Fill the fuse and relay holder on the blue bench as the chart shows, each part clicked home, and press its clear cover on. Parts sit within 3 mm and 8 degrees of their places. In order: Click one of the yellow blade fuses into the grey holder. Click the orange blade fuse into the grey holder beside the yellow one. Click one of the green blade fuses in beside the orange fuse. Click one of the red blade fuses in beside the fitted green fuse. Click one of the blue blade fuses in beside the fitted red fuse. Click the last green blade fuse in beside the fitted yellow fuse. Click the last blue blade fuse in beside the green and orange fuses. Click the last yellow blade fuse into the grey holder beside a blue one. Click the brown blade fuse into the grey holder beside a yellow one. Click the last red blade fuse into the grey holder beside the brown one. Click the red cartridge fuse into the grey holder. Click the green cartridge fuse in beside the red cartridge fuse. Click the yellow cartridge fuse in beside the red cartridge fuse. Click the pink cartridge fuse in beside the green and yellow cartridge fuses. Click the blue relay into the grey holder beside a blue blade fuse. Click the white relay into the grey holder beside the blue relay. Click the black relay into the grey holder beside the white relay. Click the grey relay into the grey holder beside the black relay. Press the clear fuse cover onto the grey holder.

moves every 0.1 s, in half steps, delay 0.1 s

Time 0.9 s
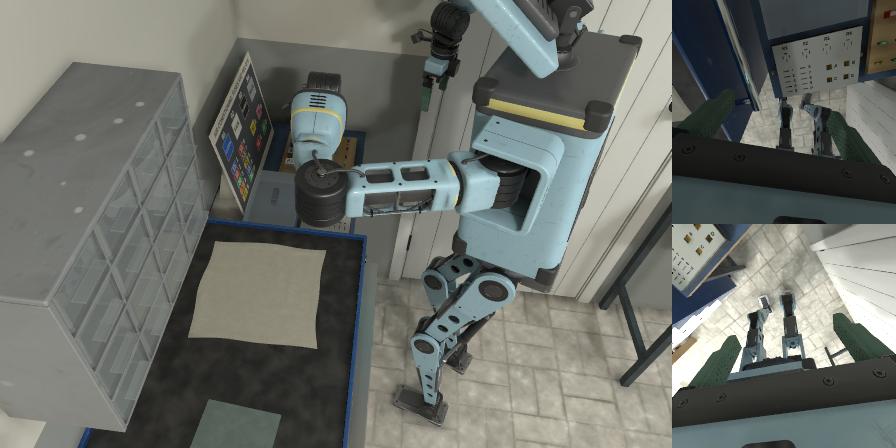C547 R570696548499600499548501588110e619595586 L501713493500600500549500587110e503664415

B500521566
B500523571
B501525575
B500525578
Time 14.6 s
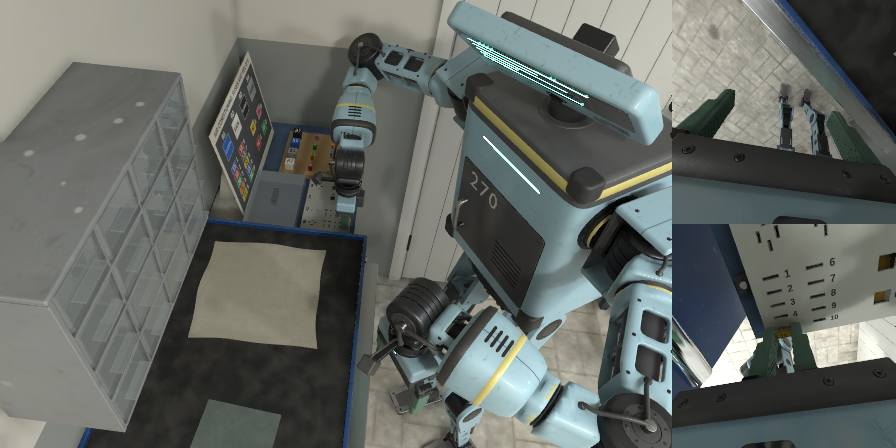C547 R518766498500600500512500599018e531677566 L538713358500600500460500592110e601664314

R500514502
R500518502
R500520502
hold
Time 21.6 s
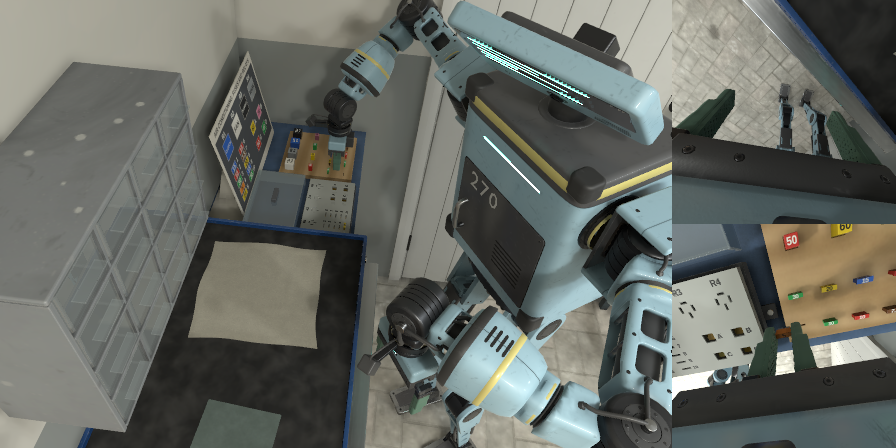C547 R513761550500600500512500599018e560657584 L538713358500600500460500592110e601664314

R505500392
R505500392
R505500394
R505500394
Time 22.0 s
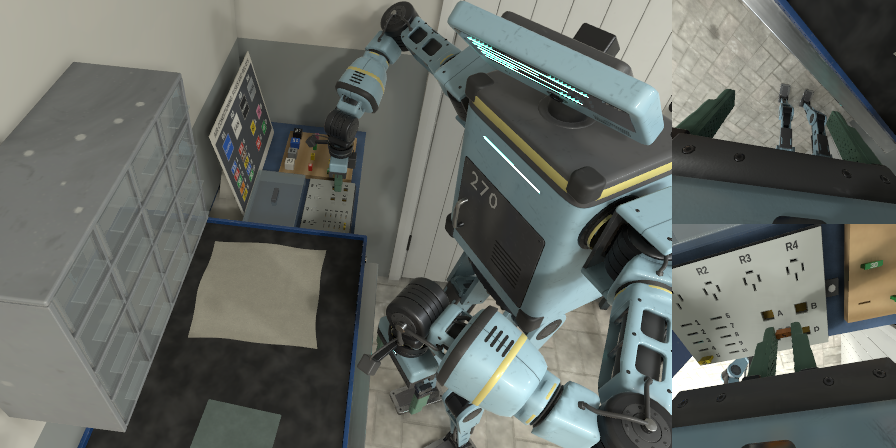C547 R513761526500600500512500599018e549664580 L538713358500600500460500592110e601664314

R503500396
R503502400
R504506410e438536451
R505510432
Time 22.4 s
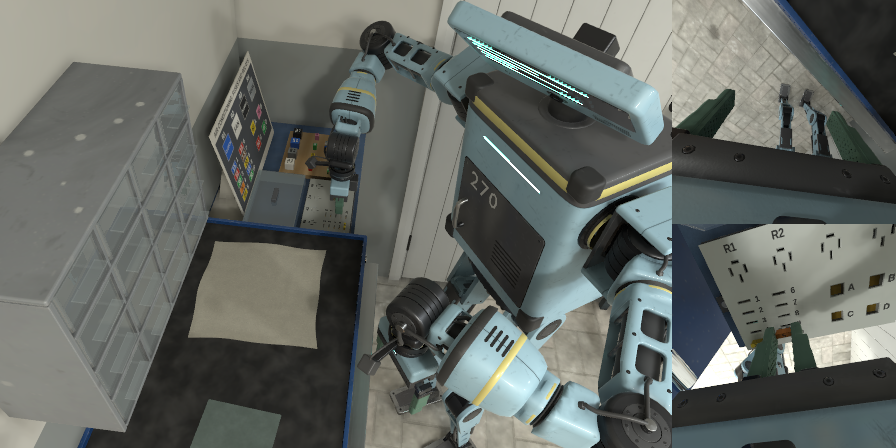C547 R514762505501600500512500599018e536673570 L538713358500600500460500592110e601664314

R500512456
R503512480
hold
R500502500
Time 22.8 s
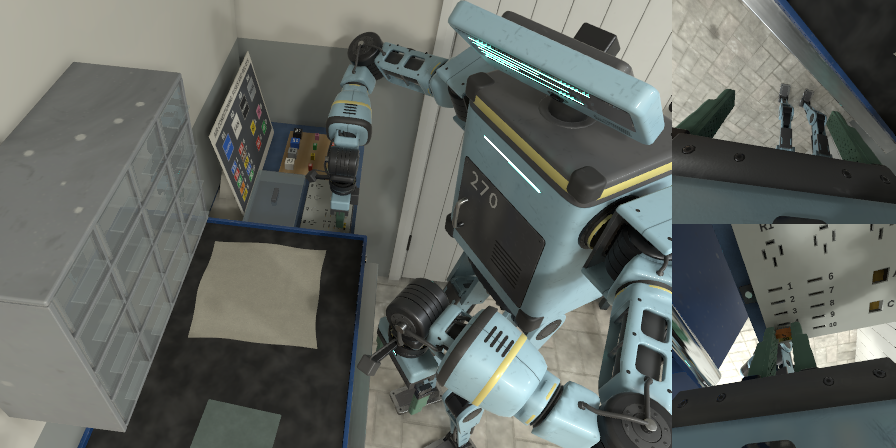C547 R514764499501600500512500599018e531676566 L538713358500600500460500592110e601664314

hold
hold
hold
R498502500
R498504500
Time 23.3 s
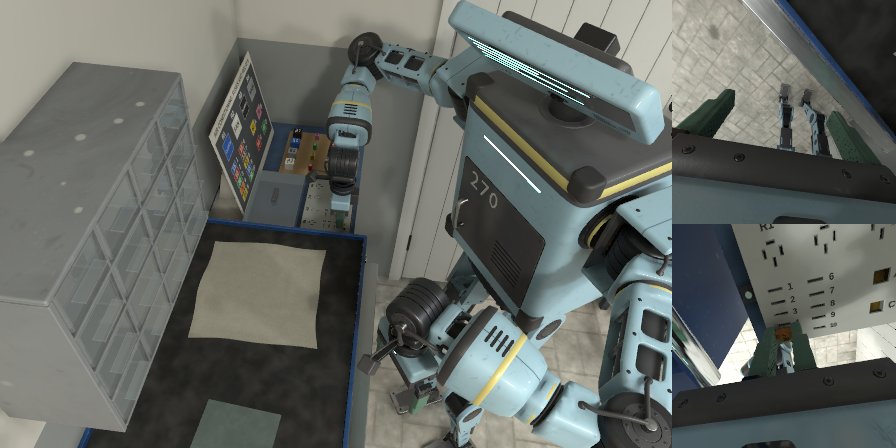C547 R514764499501600500512500599018e531676566 L538713358500600500460500592110e601664314

R498506500
R500508500
R500510500
R500512500
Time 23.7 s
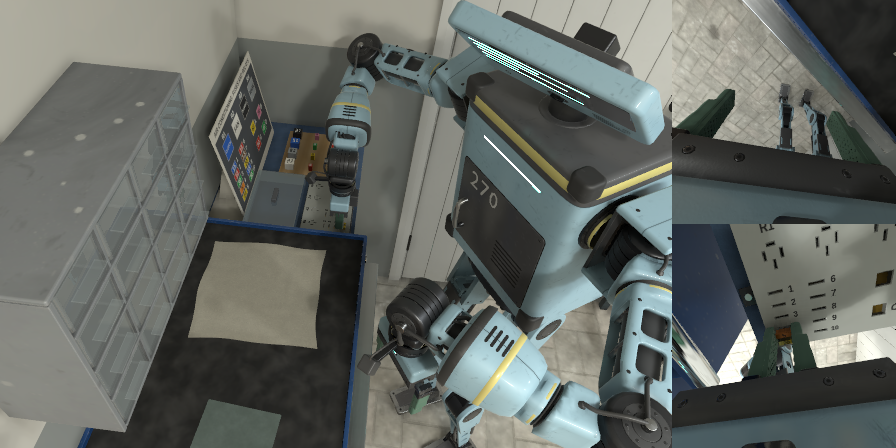C547 R514765499501600500512500599018e531677566 L538713358500600500460500592110e601664314

R500514502
R500516502
R500520502
R500522502
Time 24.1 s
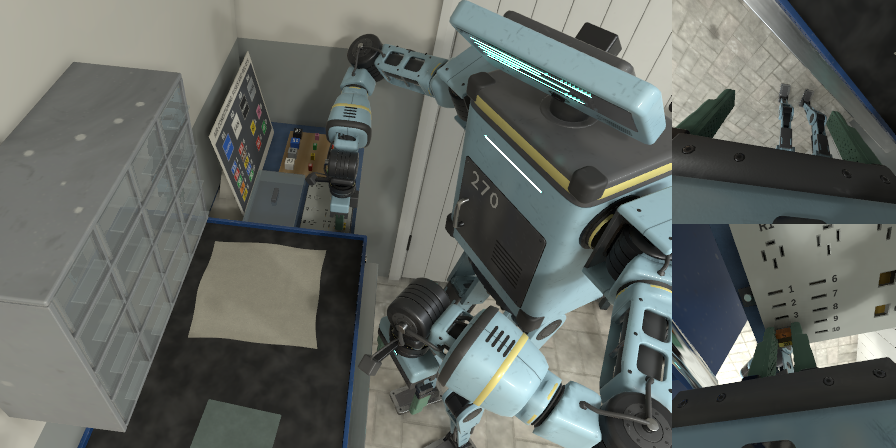C547 R514767499500600500512500599018e531678565 L538713358500600500460500592110e601664314

hold
hold
R500506502
R500500502
R500498502
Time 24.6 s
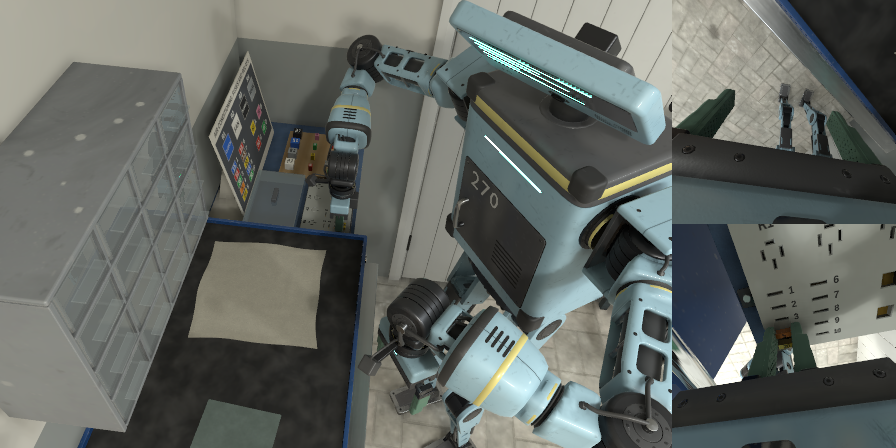C547 R514767499500600500512500599018e531678565 L538713358500600500460500592110e601664314

hold
hold
hold
R500500502500498500510
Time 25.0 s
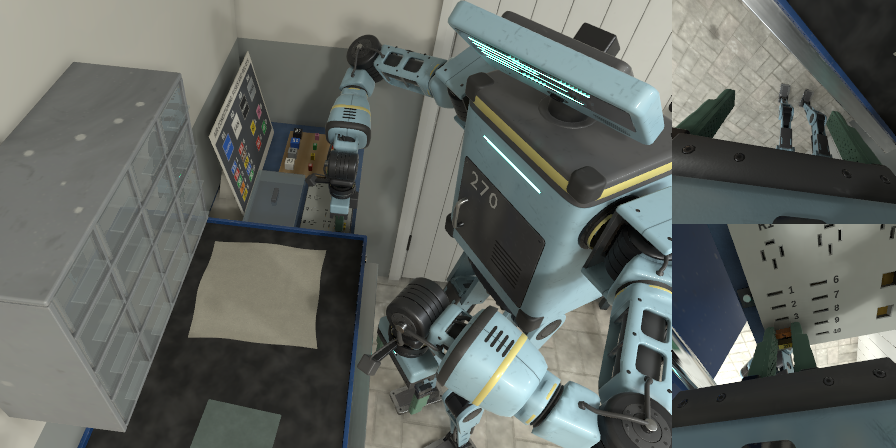C547 R514767499500600500512500599018e531678566 L538713358500600500460500592110e601664314

hold
hold
hold
R500496498
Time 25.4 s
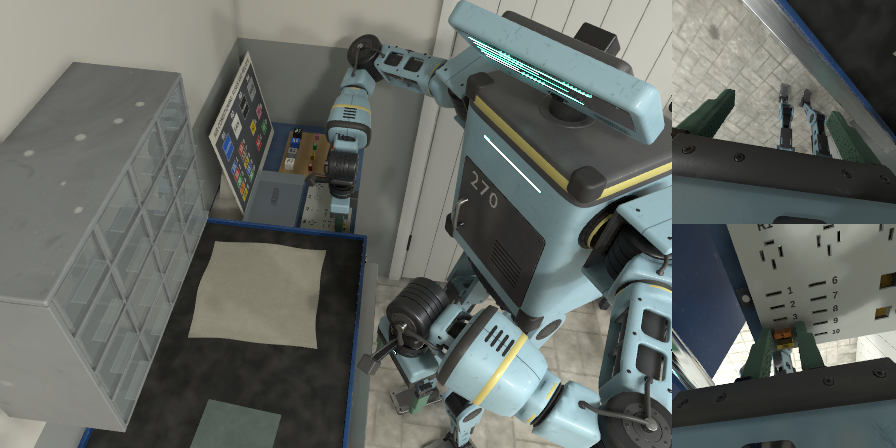C547 R514767499500600500511500599028e531678566 L538713358500600500460500592110e601664314

R500484500
R498470508
R496472536
R491480565500500500503
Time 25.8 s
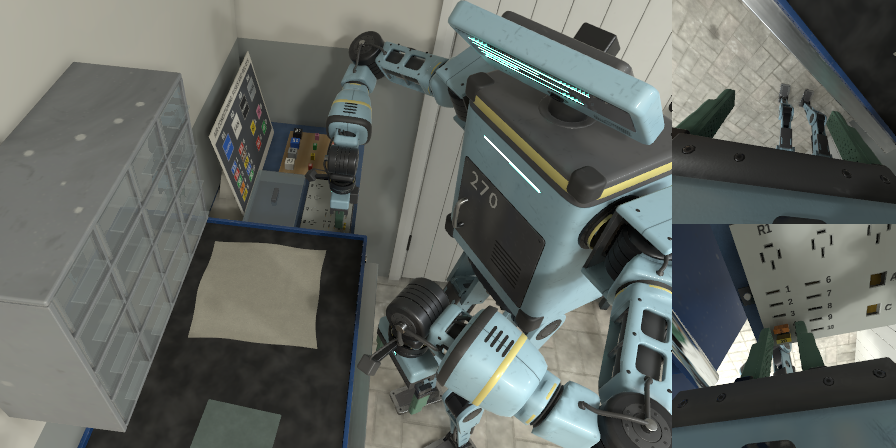C547 R514763500500600500511500599028e532676567 L538713358500600500460500592110e601664314

R488490585
R487496595
R487500599
R487500599
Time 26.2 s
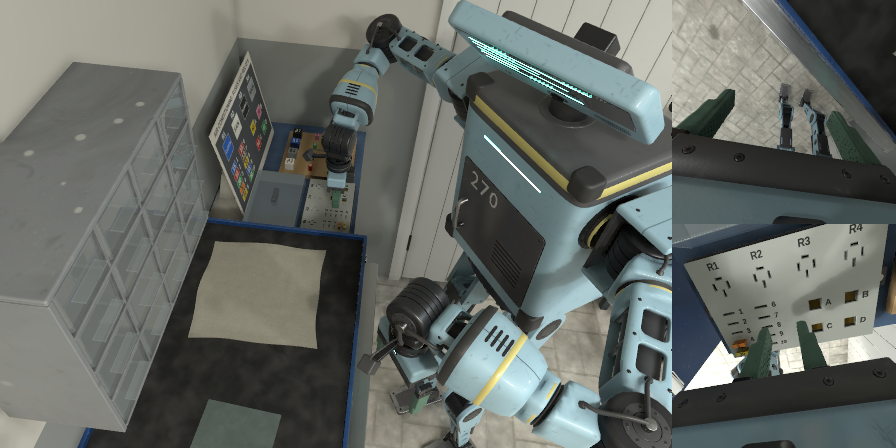C547 R511761522500600500511500599031e546666578 L538713358500600500460500592110e601664314

R487502601
R487502599
R485502601
R485504599e535484512
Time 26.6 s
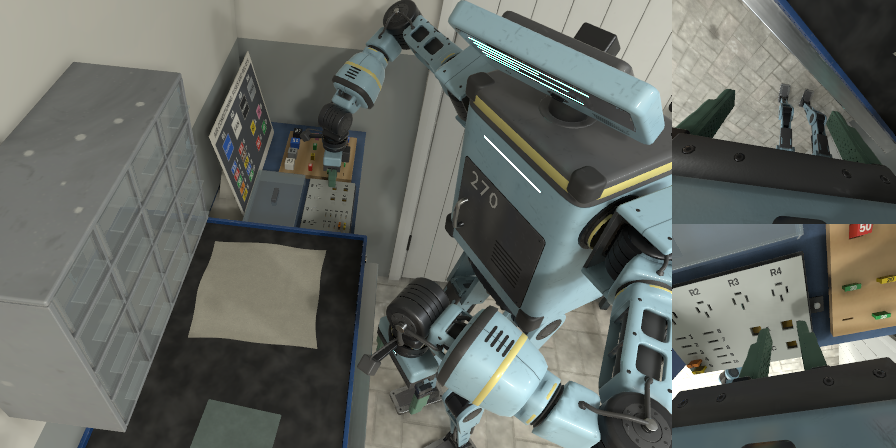C547 R508761543500600500511500599031e556659582 L538713358500600500460500592110e601664314

R488510593e526494509
R490518577
R493524552
R497526528
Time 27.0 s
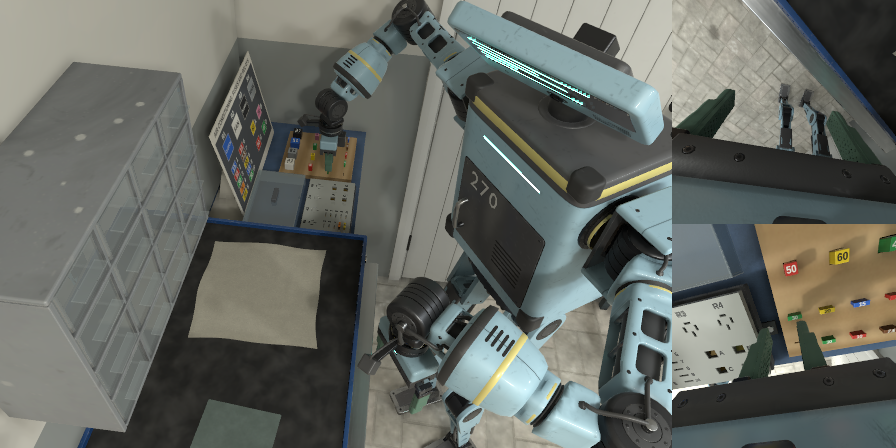C547 R506764560500600499511501599031e559659584 L538713358500600500460500592110e601664314

R499518512
hold
R500502500
hold
hold
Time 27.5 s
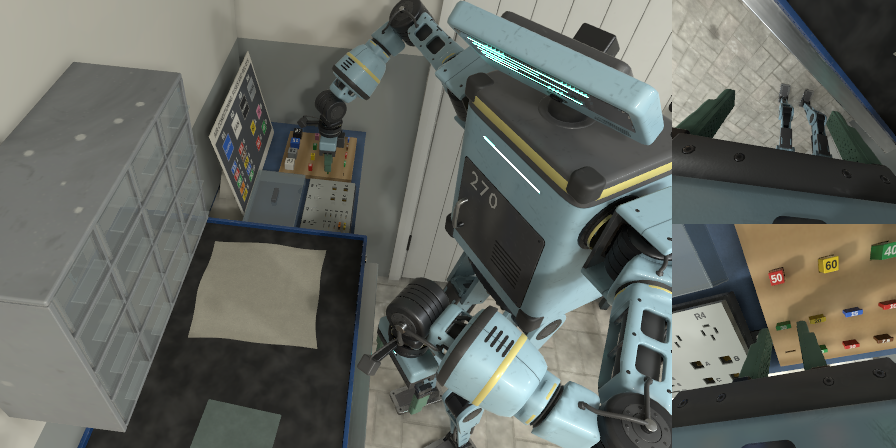C547 R506767561500600500511500599031e558659583 L538713358500600500460500592110e601664314

hold
R500510500
R500520500
R500522500
R500516500
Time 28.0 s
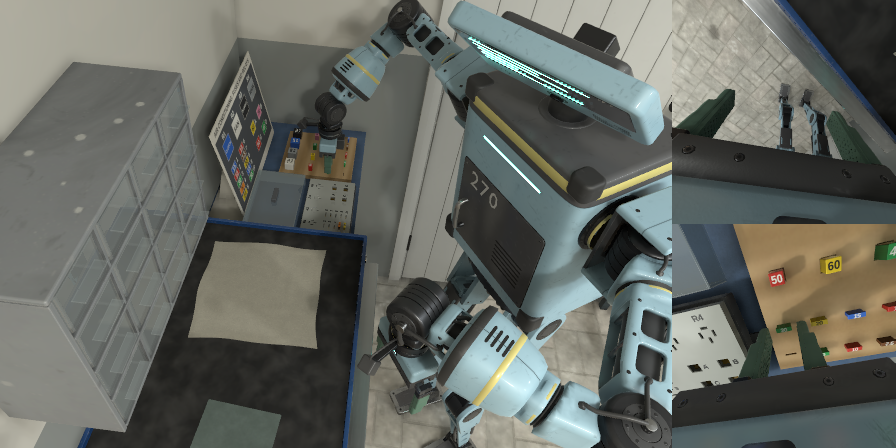C547 R506769561500600500511500599031e557660583 L538713358500600500460500592110e601664314

R500510500
R500506500
hold
hold
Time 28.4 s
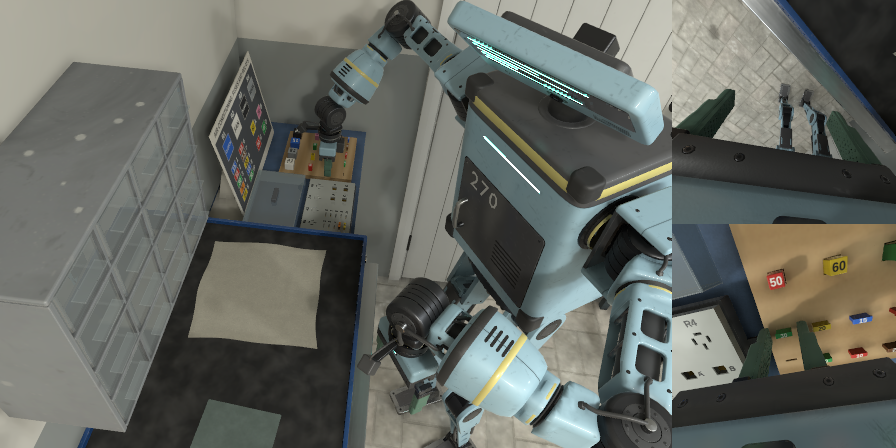C547 R506772561500600500511500599031e555661582 L538713358500600500460500592110e601664314

R500500500500502500469
hold
hold
hold
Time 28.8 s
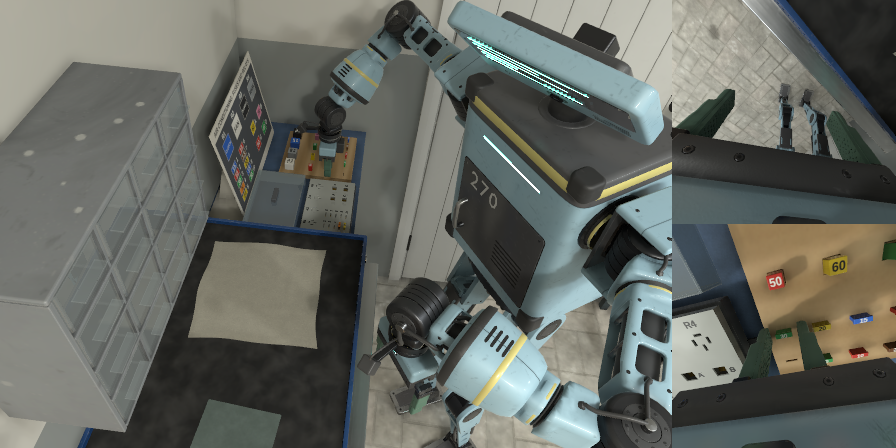C547 R506772561500600500512500599031e555661582 L538713358500600500460500592110e601664314

hold
hold
R500498500
R500482498
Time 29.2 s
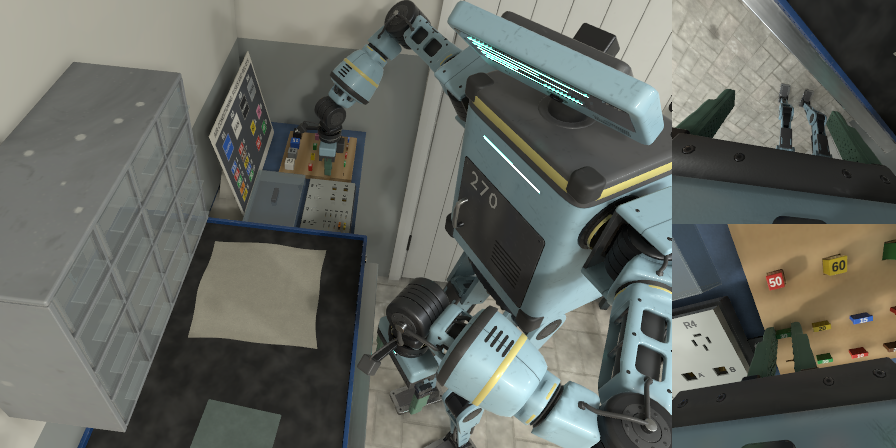C547 R506772561500600500512500599018e555661582 L538713358500600500460500592110e601664314

R500462494
R503454472
R505456446
R506470422502500500500
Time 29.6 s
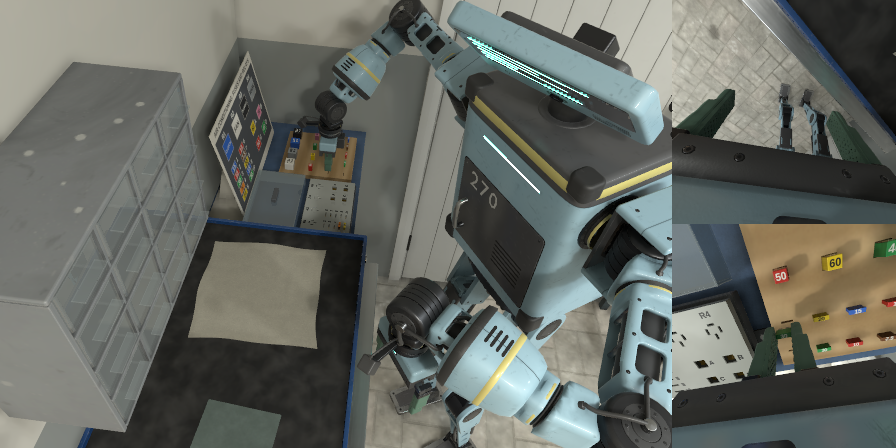C547 R506765559500600500512500599018e558659583 L538713358500600500460500592110e601664314

R508486408
R507496402
R507498400
R509500399
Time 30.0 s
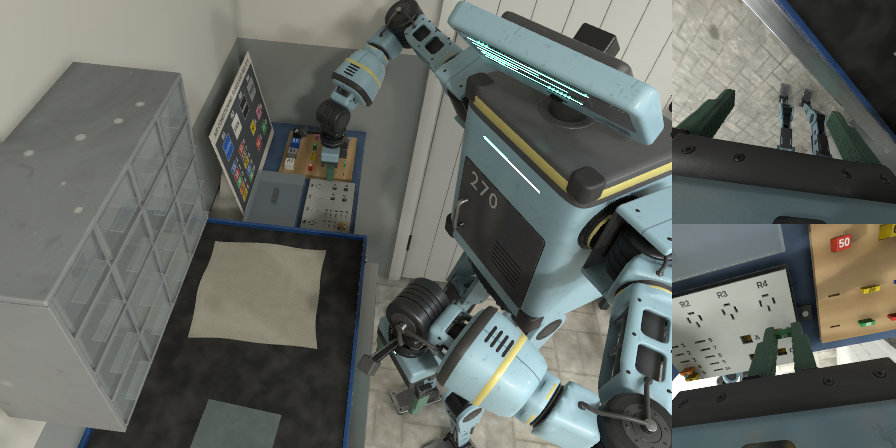C547 R508761537500600501512499599018e551663581 L538713358500600500460500592110e601664314

R509500401498498500500
R507500402
R507502402
R508504408e442534457
